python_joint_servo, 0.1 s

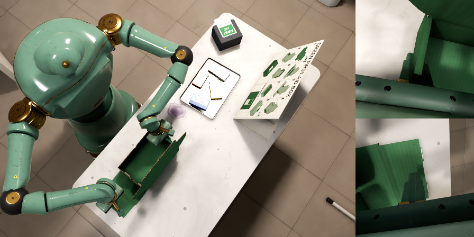R joints 123 51 -120 107 -122 87 -152, 550 -303 780, 11 -16 -98, 3 -99 16, 0. L joints 107 20 -107 108 81 -90 123, 564 51 760, 48 2 -88, 0 -100 -2, 9. Torso joints 163. Base. Camera 794 -154 2093, -19 23 -95, 79 62 -1
right.servo_j([2.140, 0.887, -2.098, 1.860, -2.134, 1.526, -2.646])
right.gripper.move(0.000)
left.servo_j([1.865, 0.349, -1.872, 1.881, 1.414, -1.579, 2.150])
left.gripper.move(0.009)
torso.move(0.163)
base.move(0.000, 0.000, 0.000)

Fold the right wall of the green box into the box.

right.servo_j([2.145, 0.927, -2.141, 1.827, -2.193, 1.506, -2.689])
left.servo_j([1.856, 0.319, -1.908, 1.863, 1.386, -1.621, 2.199])
left.gripper.move(0.005)
